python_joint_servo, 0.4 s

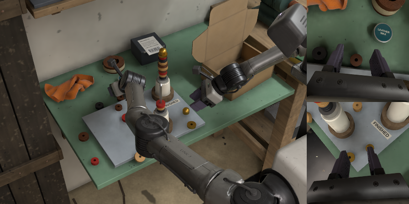R joints 101 26 -118 102 -113 25 38, 573 5 902, 39 59 -71, 83 -56 0, 40. L joints 81 13 -96 37 -116 39 40, 833 183 855, 71 0 -71, 0 -100 0, 59. Torso joints 487. Base. Camera -318 708 1989, 62 -37 -69, -52 -85 -1
right.servo_j([1.760, 0.446, -2.055, 1.776, -1.964, 0.432, 0.658])
right.gripper.move(0.040)
left.servo_j([1.414, 0.220, -1.680, 0.639, -2.030, 0.680, 0.699])
left.gripper.move(0.059)
torso.move(0.487)
base.move(0.000, 0.000, 0.000)

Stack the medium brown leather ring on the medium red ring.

right.servo_j([1.760, 0.447, -2.055, 1.777, -1.965, 0.433, 0.659])
left.servo_j([1.395, 0.205, -1.686, 0.619, -2.045, 0.665, 0.717])
left.gripper.move(0.019)
